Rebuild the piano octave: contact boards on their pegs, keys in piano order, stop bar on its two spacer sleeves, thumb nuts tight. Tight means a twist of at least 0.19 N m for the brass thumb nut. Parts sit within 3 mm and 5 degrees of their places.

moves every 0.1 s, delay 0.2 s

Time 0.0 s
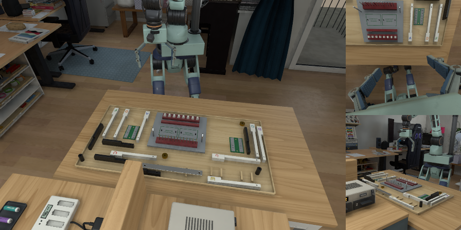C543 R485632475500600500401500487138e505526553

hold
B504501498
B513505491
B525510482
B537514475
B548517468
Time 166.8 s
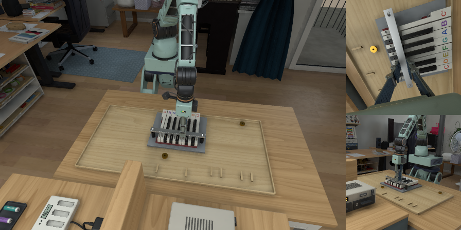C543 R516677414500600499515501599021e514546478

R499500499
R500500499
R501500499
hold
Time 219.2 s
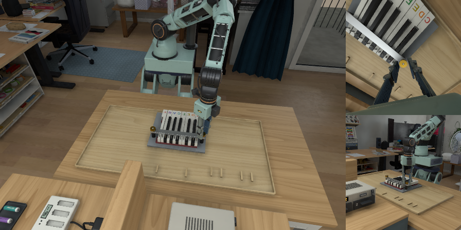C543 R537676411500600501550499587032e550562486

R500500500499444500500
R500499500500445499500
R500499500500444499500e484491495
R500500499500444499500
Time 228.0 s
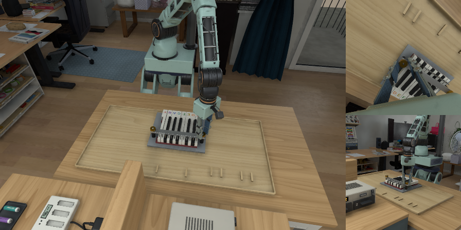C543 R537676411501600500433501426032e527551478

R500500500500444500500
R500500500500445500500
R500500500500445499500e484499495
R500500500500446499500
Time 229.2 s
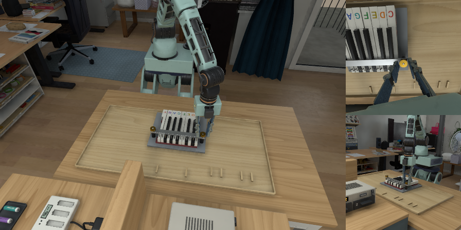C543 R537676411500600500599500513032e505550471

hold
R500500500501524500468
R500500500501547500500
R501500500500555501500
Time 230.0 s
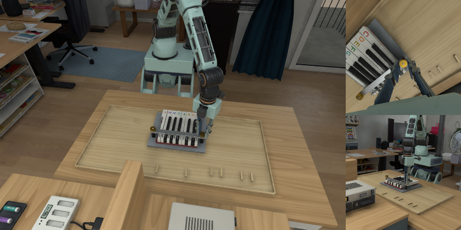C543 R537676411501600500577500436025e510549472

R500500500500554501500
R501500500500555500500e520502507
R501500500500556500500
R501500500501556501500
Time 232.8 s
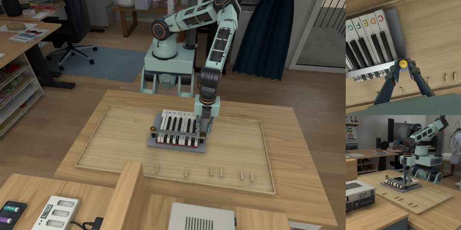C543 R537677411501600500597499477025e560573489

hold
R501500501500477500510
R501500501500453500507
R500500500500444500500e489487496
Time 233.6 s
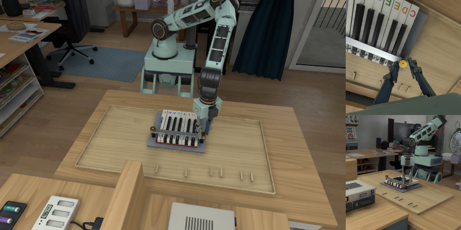C543 R537677411500600500582499558032e555567488

R500500500500444499500
R499499500500444500500e486488496
R500499500499444500500
R500500500500445499500
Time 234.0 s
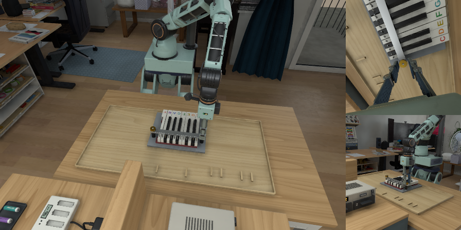C543 R537677411500600501500499600032e547560485

R500500500500445499500e485491495
R500500499500445500500
R500500501500445500500
R500499499500445499500
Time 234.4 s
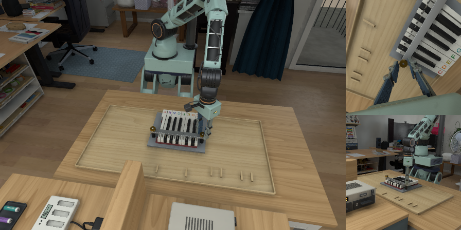C543 R537677411501600500433500575032e542557483

R500500500500444499500
R500500500500444500500
R500500501500444500500e485495495
R500500500500444499500
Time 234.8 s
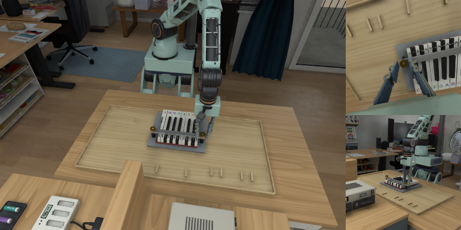C543 R537677411501600500400501501032e534553481

R500500500500445500500
R499500500500444500500
R500500500500444499500
R500500499500445499500e484497495
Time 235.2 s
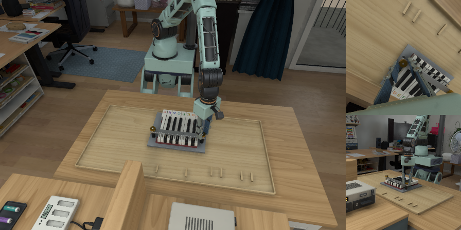C543 R537677411500600500441500419032e525550478

R500500500500446500500
R500500500500444500500
R499500500500445500500
R500500500500444499500
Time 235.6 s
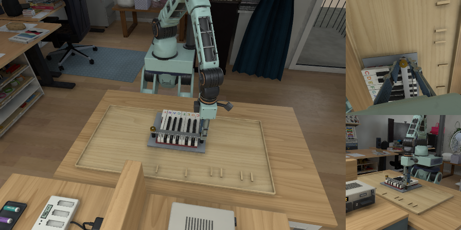C543 R537677411500600500510500400032e520550476

R501500500500444499500
R500500500500444500500e485501495
R500500500500445500500
R500500500500444500500
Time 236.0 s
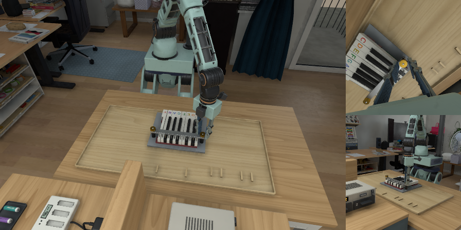C543 R537676411500600500586500449032e510549472

R499500500500450499500
R500501501500469499500
hold
R501500500500499500500
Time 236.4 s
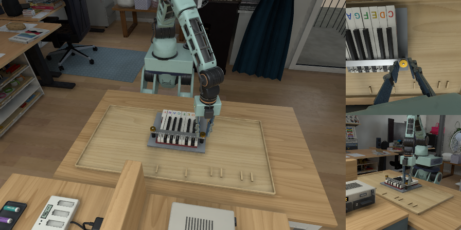C543 R537676411501600500599499514032e504550470

hold
R499500499500504500468
R500500500500523500500e510498503
R500500500500544500500
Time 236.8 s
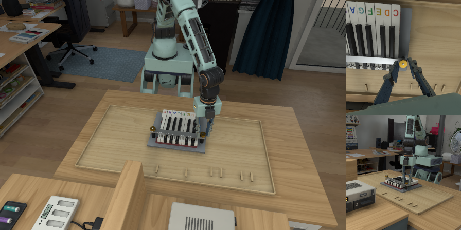C543 R537677411501600500599499517032e503550470

R500499500500554500500
R500499500500556500500
R500499500500556501500
R500499500500555501500e521500507
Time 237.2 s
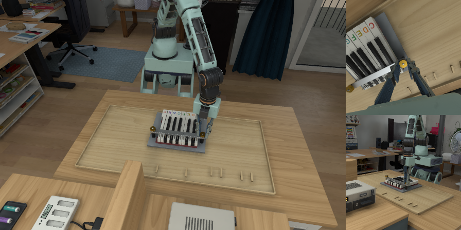C543 R537677411501600500583499445023e510549472

R500499500500556501500
R500499500501555501500
R500499500501556500500
R500499500500556500500e520502506
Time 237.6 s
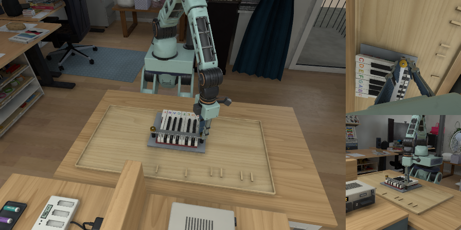C543 R537677411501600500526500403023e516549475

R501499500500554501500
R501499500501555501500
R500499500501556500500
R500499500500555500500
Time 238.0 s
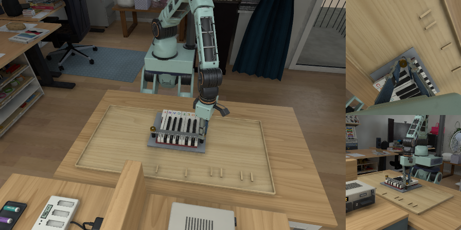C543 R537677411500600500436501423023e526551478

R500499500500556500500
R500499500500555500500e520507507
R500499500500555501500
R500499500500556501500
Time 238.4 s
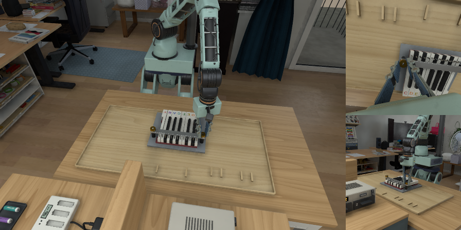C543 R537677411501600500400501495023e533553480

R500499500500555501500
R500499500501555501500
R500499500501555501500
R500499500500556501500e520511506
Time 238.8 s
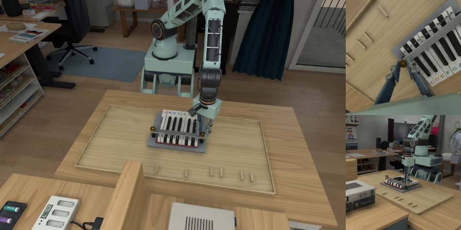C543 R537677411501600500422501563023e539555482

R500499500500556501500
R500499500500555501500
R500499500501556501500
R500499500501555501500e517515505
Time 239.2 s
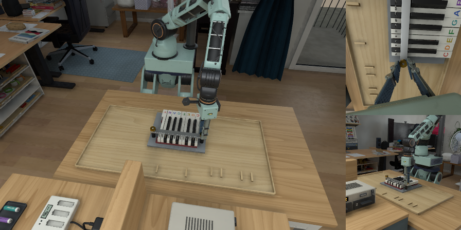C543 R537677411501600500495500600023e546559485

R500499500500555501500
R500499501500556500500
R500499501500556500500
R500499501501554501500e513515504
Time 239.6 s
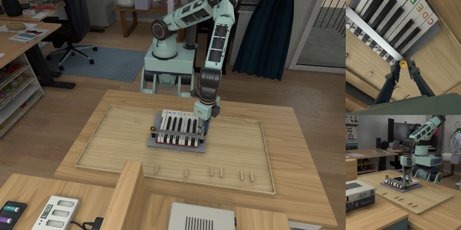C543 R537677411501600500570499571023e553565487

R501499500501542501500
R500500500499487500500
hold
hold
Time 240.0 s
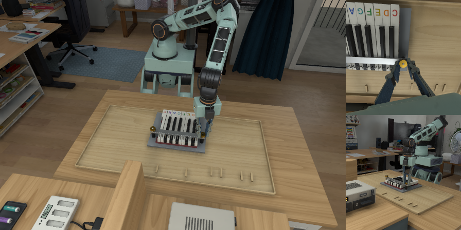C543 R537677411500600500598500519023e557570488

hold
hold
R500500501501499500527
hold
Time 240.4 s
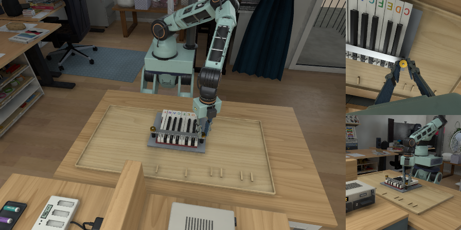C543 R537677411501600499592500538023e556568488

R500500500
hold
hold
hold
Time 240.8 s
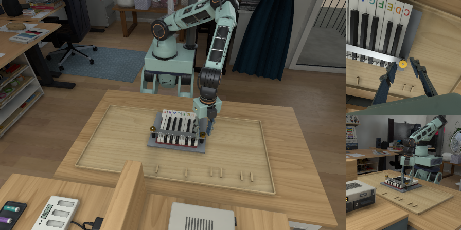C543 R537677411501600500592499539050e556568488

R499498500
R499494500
R499485500
R500470500
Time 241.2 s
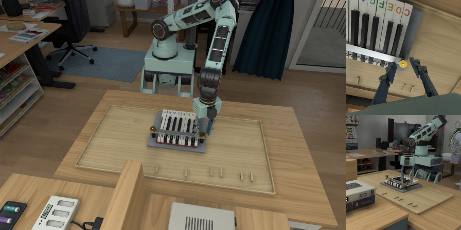C543 R537676411501600500592499539050e556568488

R501457500
R500451500
R500449500e493481512
R500450500e493483511
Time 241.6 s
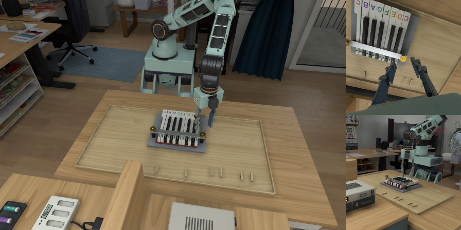C543 R537662411501600500592499539050e554562491

R500457500e493486508
R500472500e495491504
R500484500e497496502
hold
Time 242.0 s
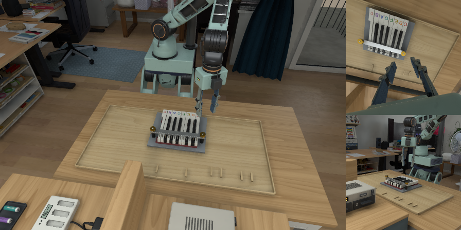C543 R537641411501600500592500539050e550553496

hold
hold
R500500500
hold
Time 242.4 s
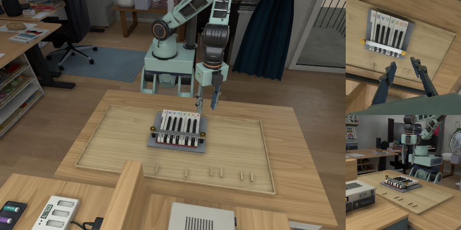C543 R537639411501600500592499539050e550553496

hold
hold
hold
hold
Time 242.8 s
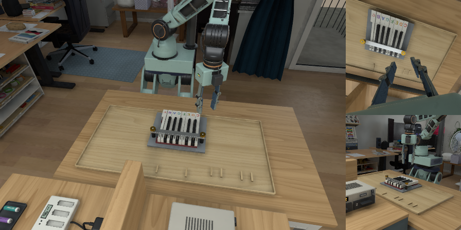C543 R537639411501600500592499539050e550553496

hold
hold
hold
hold
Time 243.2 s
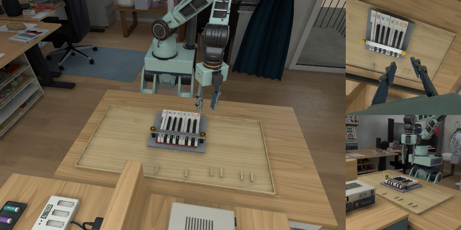C543 R537639411501600500592499539050e550553496

done
